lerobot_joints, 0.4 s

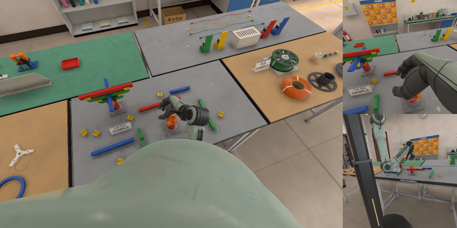R joints 7 -4 132 36 -94 17, 474 128 212, -11 61 -78, 99 8 -8, 37, tips 19 28 148, 31 83 150, 8 84 149, -14 48 80. Torso joints 726. Base. Head 10 60. Camera 96 11 870, 49 9 -87, 17 -98 0
{"j1.pos": 7.1, "j2.pos": -4.4, "j3.pos": 132.1, "j4.pos": 36.3, "j5.pos": -93.9, "j6.pos": 17.1, "grip.pos": 32, "thumb_x.pos": 19.5, "thumb_y.pos": 27.8, "thumb_z.pos": 148.5, "index_x.pos": 30.7, "index_y.pos": 82.9, "index_z.pos": 150.0, "middle_x.pos": 8.0, "middle_y.pos": 83.9, "middle_z.pos": 149.5, "ring_x.pos": -13.7, "ring_y.pos": 48.2, "ring_z.pos": 79.8, "t1.pos": 726.0, "forward.pos": 0.0, "left.pos": 0.0, "turn_left.pos": 0.0, "pan.pos": 10.0, "tilt.pos": 59.9}

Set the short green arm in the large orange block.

{"j1.pos": -9.7, "j2.pos": -9.1, "j3.pos": 140.6, "j4.pos": 12.3, "j5.pos": -90.1, "j6.pos": 37.9, "grip.pos": 28, "thumb_x.pos": 19.2, "thumb_y.pos": 29.7, "thumb_z.pos": 149.0, "index_x.pos": 31.2, "index_y.pos": 82.9, "index_z.pos": 150.5, "middle_x.pos": 8.0, "middle_y.pos": 81.8, "middle_z.pos": 149.3, "ring_x.pos": -12.7, "ring_y.pos": 48.2, "ring_z.pos": 79.8, "t1.pos": 726.0, "forward.pos": 0.1, "left.pos": 0.0, "turn_left.pos": 0.0, "pan.pos": 10.0, "tilt.pos": 59.9}
